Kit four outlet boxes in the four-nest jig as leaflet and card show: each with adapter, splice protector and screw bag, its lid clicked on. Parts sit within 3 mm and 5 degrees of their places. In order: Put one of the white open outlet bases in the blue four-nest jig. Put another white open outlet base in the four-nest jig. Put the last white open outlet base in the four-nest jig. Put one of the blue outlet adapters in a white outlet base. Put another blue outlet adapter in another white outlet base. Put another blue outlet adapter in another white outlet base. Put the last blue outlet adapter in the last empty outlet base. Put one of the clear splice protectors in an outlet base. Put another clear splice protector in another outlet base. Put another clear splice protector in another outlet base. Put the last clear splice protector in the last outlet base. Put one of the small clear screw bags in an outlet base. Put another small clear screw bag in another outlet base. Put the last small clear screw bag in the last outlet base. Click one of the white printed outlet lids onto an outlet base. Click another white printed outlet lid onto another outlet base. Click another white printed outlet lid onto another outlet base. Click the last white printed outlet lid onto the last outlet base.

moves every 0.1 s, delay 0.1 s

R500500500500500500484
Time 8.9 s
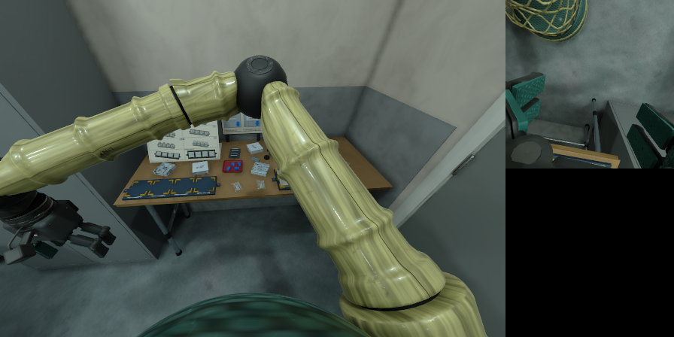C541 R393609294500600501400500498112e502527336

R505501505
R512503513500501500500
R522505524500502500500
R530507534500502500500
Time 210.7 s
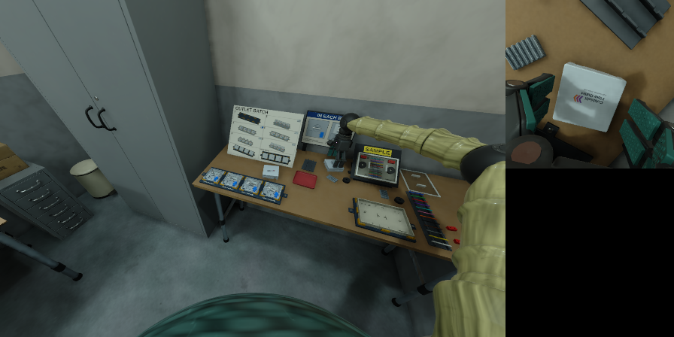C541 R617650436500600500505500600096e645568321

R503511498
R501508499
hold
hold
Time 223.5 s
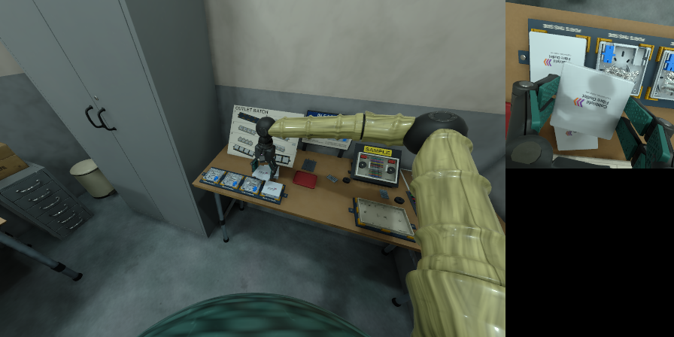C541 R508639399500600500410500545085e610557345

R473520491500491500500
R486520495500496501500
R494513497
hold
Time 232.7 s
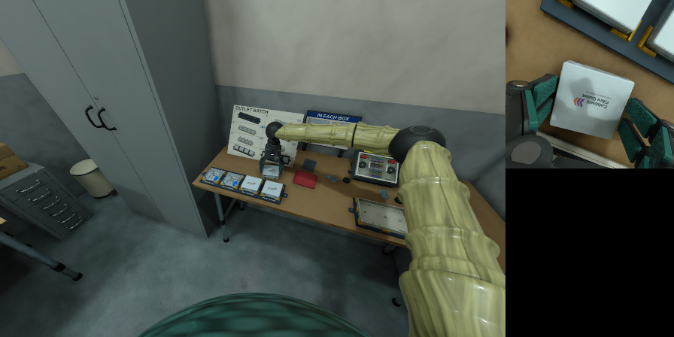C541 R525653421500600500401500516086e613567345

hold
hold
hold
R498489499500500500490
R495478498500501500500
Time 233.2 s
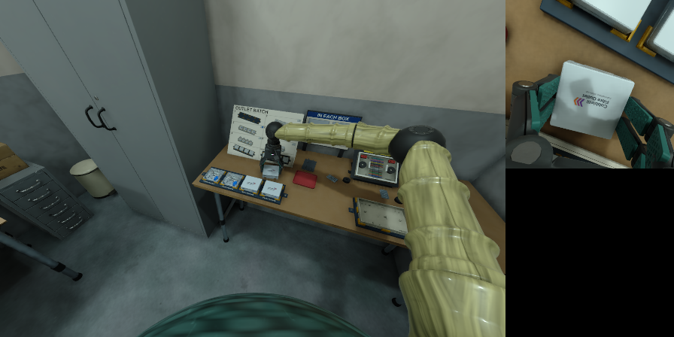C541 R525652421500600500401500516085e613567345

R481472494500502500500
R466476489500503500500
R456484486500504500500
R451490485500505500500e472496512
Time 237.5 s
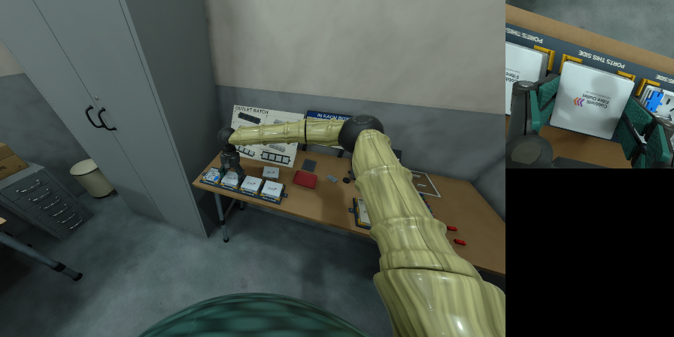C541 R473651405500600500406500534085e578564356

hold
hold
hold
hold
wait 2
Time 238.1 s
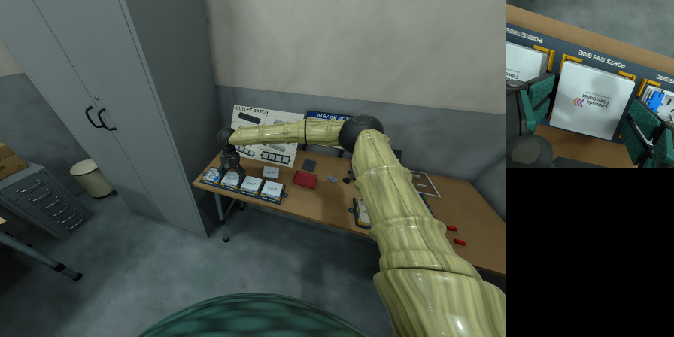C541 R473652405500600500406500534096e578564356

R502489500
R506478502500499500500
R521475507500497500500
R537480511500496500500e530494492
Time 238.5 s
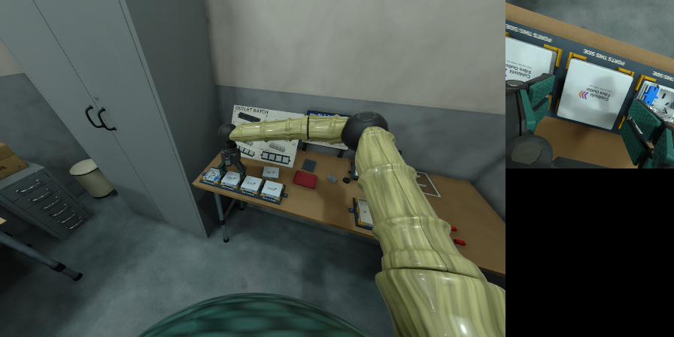C541 R477645406500600500405500532096e582561355

R548487516500496500500e537498490
R551494516500495500500
R551498516500495500500
R550500516500495500500
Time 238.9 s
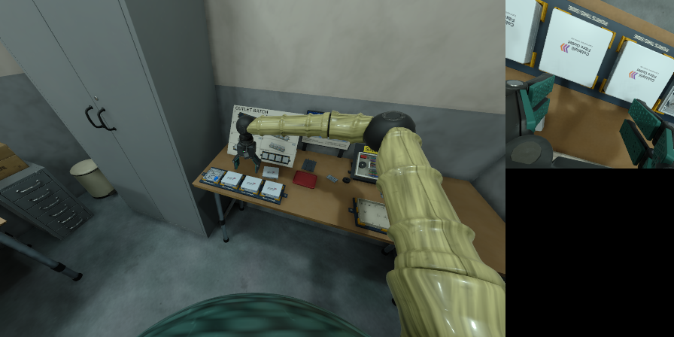C541 R498641413500600501403500526096e598560350

R550503517500495500500
R548506516500495499500
R542512513500496499500
R535517511500497500500
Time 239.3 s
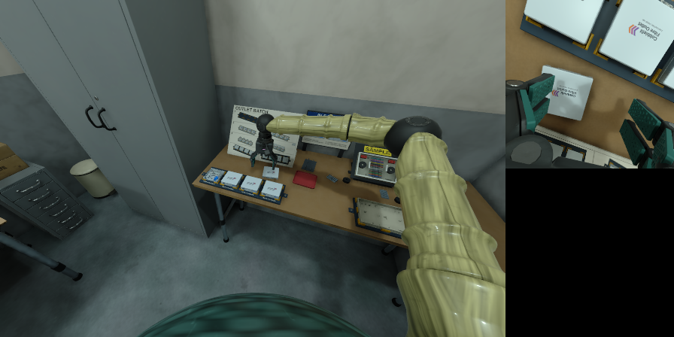C541 R518644419500600500402500519096e610562346

R522521507500498500500
R512521504
R503514501500499499500
hold
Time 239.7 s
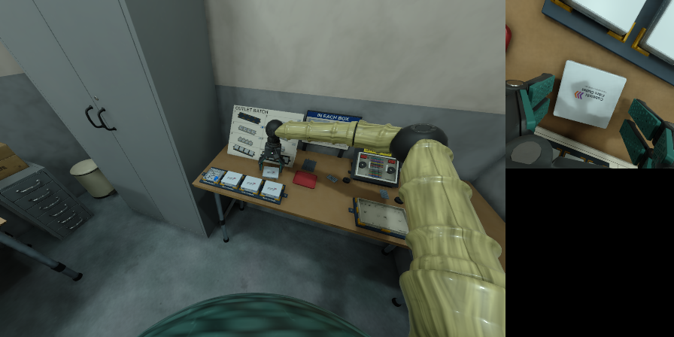C541 R525652421500600500401500516096e613566345

hold
hold
R500506500500502500500
R501511500
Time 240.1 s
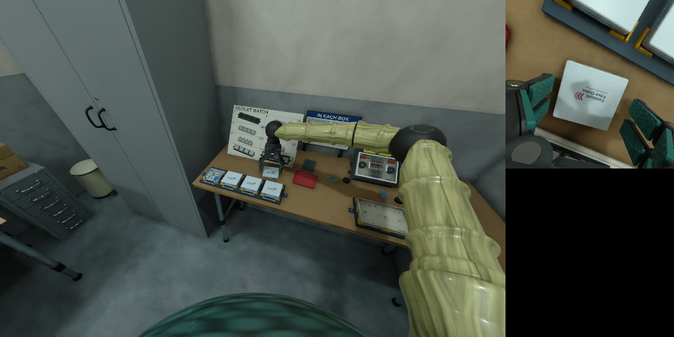C541 R525653421500600500401500517096e613567345

R501511499500502500500
R501507499
R500504499
hold
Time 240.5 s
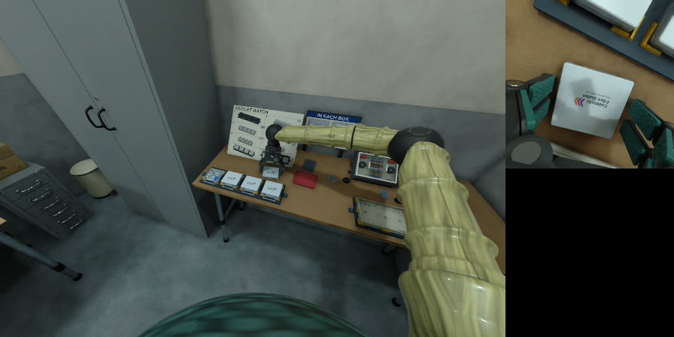C541 R525656421500600500402500519096e613568345

hold
R500500500500500500482
hold
hold
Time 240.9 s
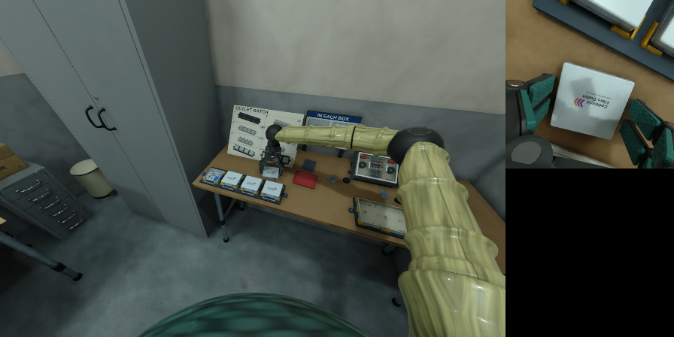C541 R525656421500600500402500519086e613568345

R499500500
hold
hold
R500500500500500500490
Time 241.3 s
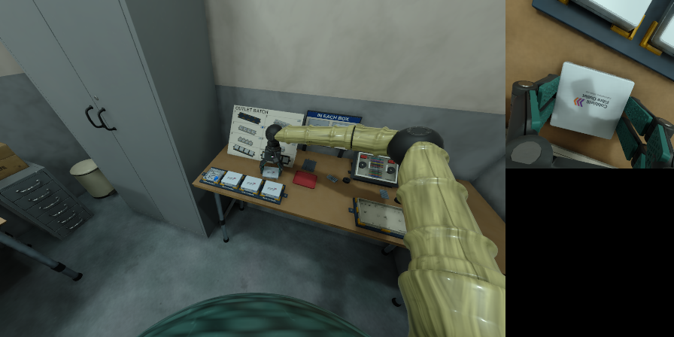C541 R525656421500600500402500519085e613568345

Re501505500
hold
hold
hold
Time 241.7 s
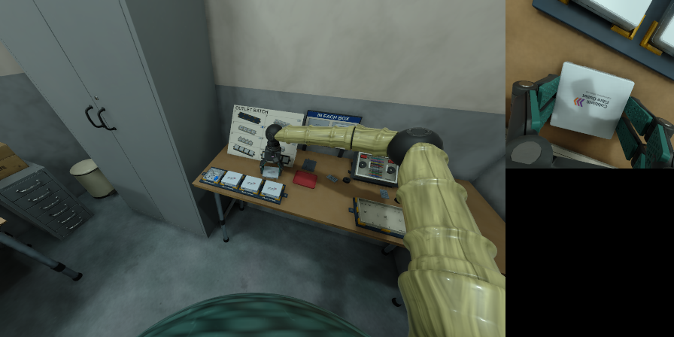C541 R525656421500600500402500519085e613569345

R499488499
R496475499
R484466498
R470467497500501500500
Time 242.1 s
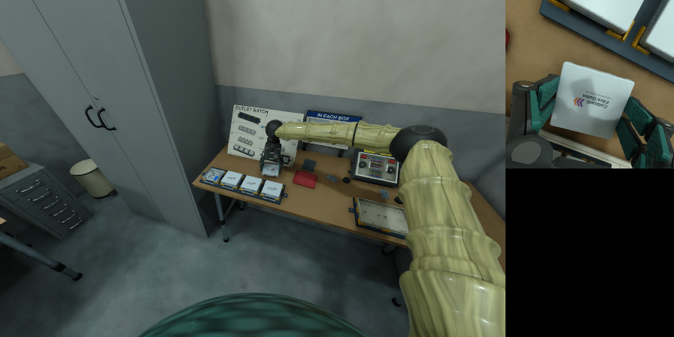C541 R522647421500600500402500519085e612565345

R457474496500503500500
R449485495499503500500
R446493495500503500500
R445498495500504500500
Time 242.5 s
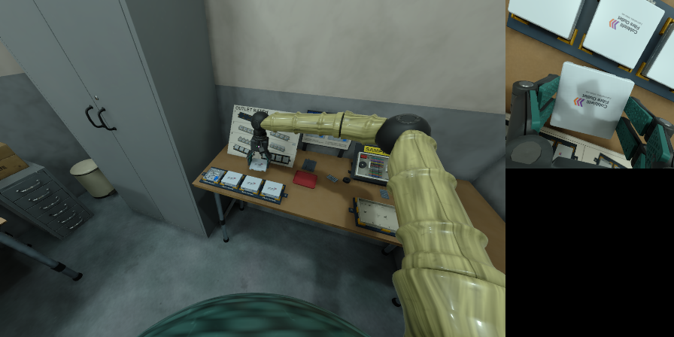C541 R502640419500600500403500523085e598560350

R444500494500504500500
R445500494501503500500
R446499495501503500500
R446499495500503500500
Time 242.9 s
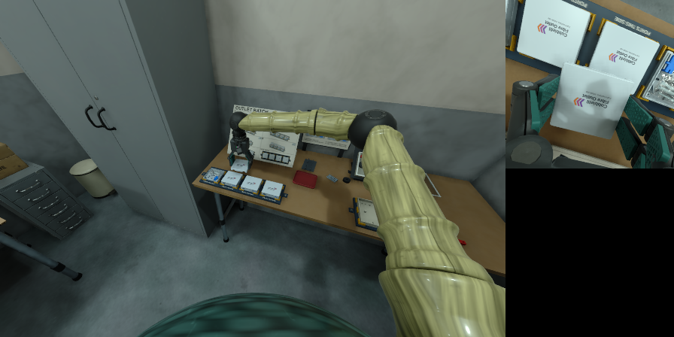C541 R479640417500600500404500529085e579560356

R445501495500503500500e454506508
R447503495501503500500
R451506495501503500500
R457510495501503501500
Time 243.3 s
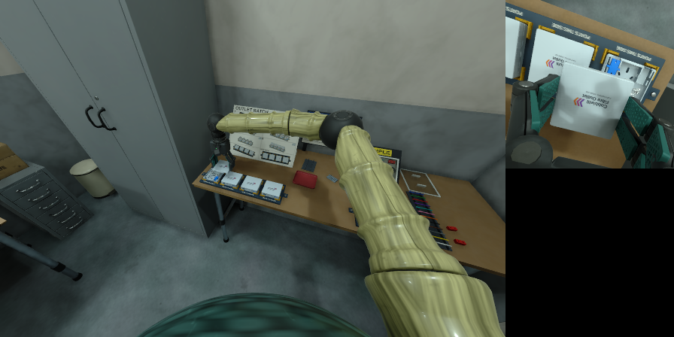C541 R456641415501600500406501533085e559563358

R469515496
R482517498
R493512499
R498504500500501500500
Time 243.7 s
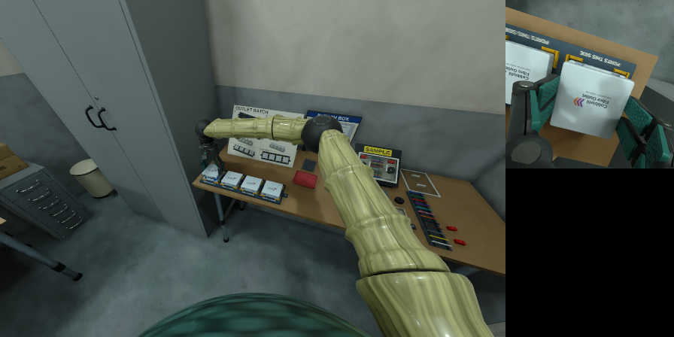C541 R447647414500600500406500534085e551567359

hold
R500499500500500500500
R501501500
R502505500500499500500
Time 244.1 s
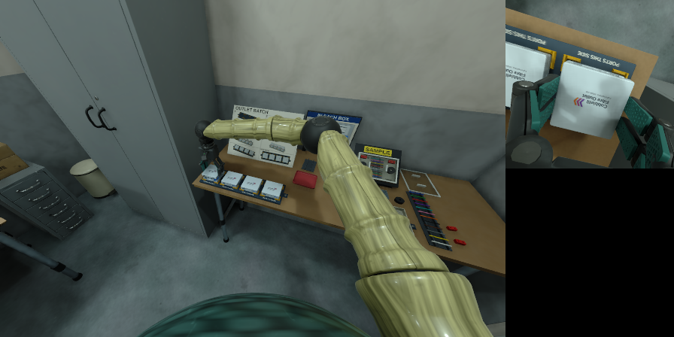C541 R447648414501600500406500535085e551567359

R502510500
R501510500
R500508500
R500504499
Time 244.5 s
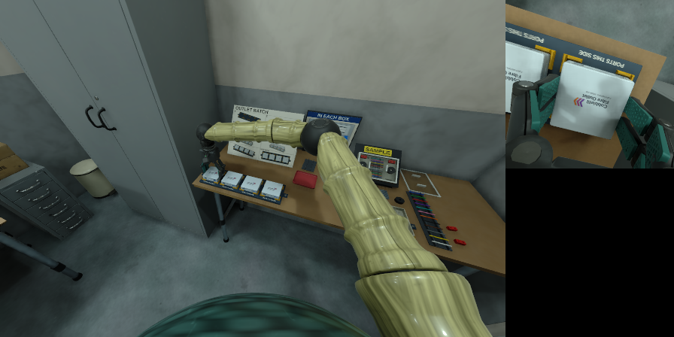C541 R447651414501600500406500534085e551569359

hold
hold
R500506500
R500509500
R500512500
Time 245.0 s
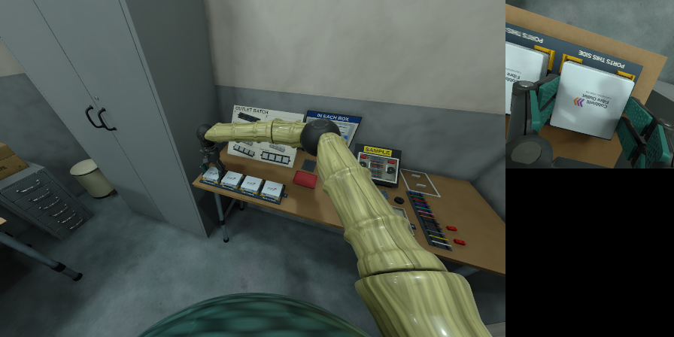C541 R447651414500600500406500534085e551569360

R500515500
hold
hold
R500508500
R500502500
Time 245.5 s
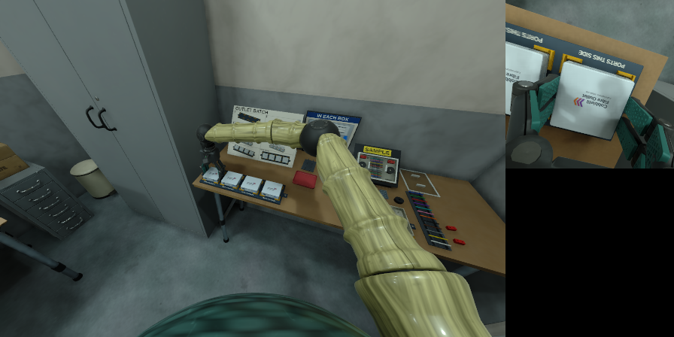C541 R447652415500600500406500534085e550569360

R500501499
hold
hold
R500501500
R500501500500500500511
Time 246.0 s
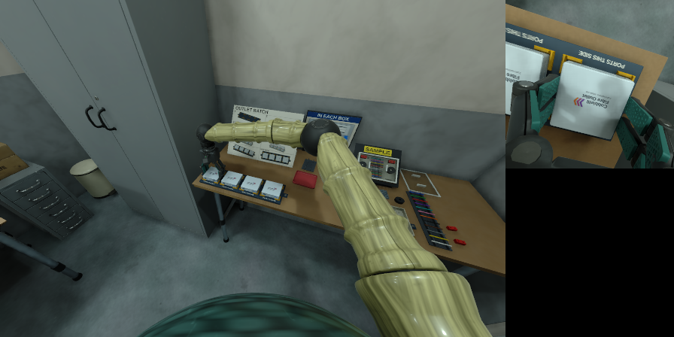C541 R447651414500600500406500534085e551569359

hold
hold
hold
hold
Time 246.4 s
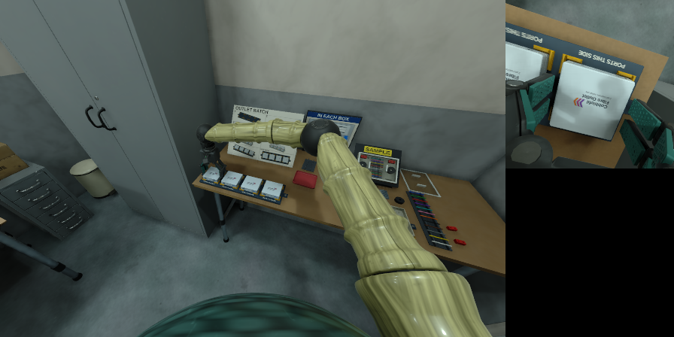C541 R447652414500600500406500534097e551569359

hold
R500488500
R500475500
R500461500
R500455499
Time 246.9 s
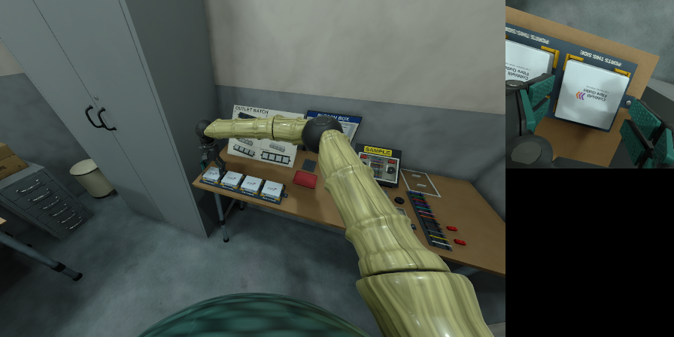C541 R447642414500600501406500534097e552564359

R500459500
R500471500
R500485500
hold
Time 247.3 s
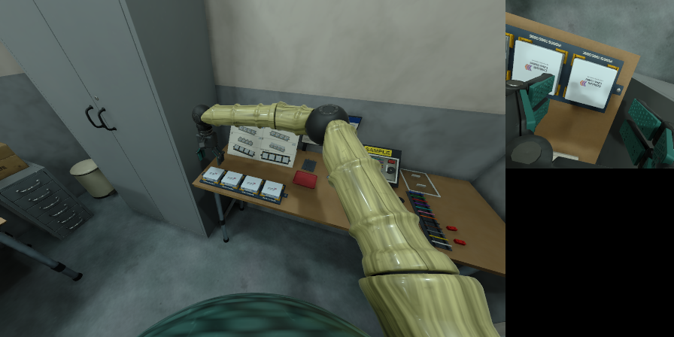C541 R447629414500600501406500534096e552557358

hold
hold
hold
hold
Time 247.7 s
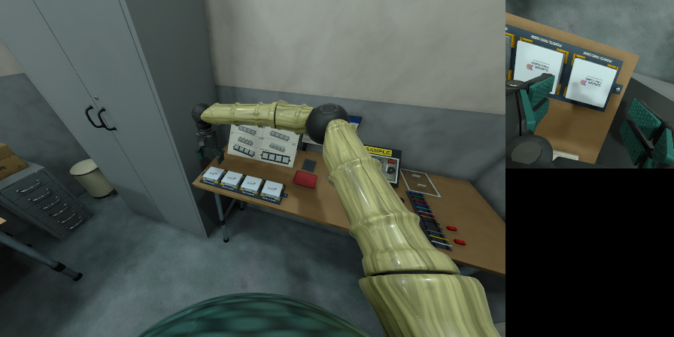C541 R447629414500600500406500534097e552557358

hold
hold
hold
hold
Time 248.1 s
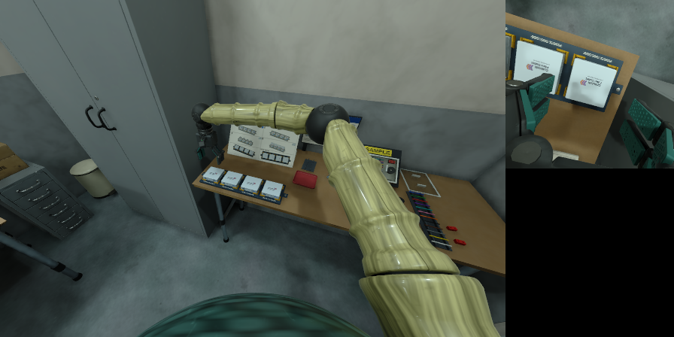C541 R447629414500600500406500534097e552557358

done
